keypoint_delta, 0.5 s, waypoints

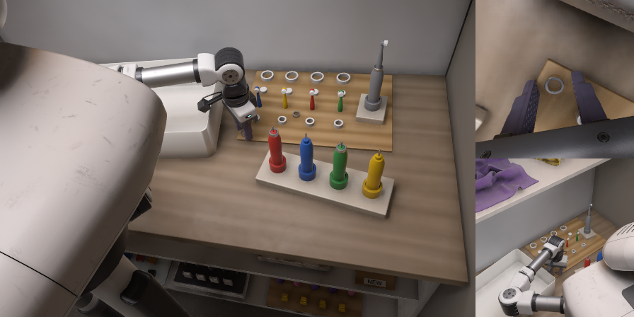R -105 779 703, 1 100 0, -47 0 88, 37. Base. Camera 800, -12 78 61, 99 16 0

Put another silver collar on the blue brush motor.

R500501500484500531517500470 B500500500
